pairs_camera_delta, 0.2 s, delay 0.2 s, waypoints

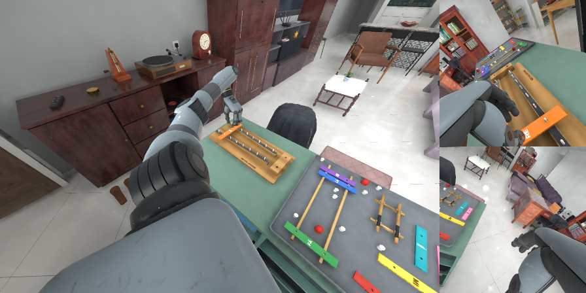R 488 426 -119, 0 70 72, 88 -34 33, 96, tips 17 -13 122, 29 106 123, 6 107 125, -18 107 121. L 63 -129 795, -4 76 65, -69 -49 53, 24, tips 17 -26 123, 25 -67 125, 6 -67 125, -13 -40 66. Base. Head 62 46. Camera 578, 0 -70 -72

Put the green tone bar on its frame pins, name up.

R: position x=+0 y=-1 z=+0 thumb thumb_x=+0 thumb_y=+0 thumb_z=+0 | L: position x=+0 y=-5 z=-6 rotation rx=-1.0 ry=+0.2 rz=-0.4 grip=+1 thumb thumb_x=+0 thumb_y=+0 thumb_z=+0 index index_x=+0 index_y=+0 index_z=+0 middle middle_x=+0 middle_y=+0 middle_z=+0 ring ring_x=+0 ring_y=+0 ring_z=+0 | base forward=+0 left=+0 turn_left=+0.0
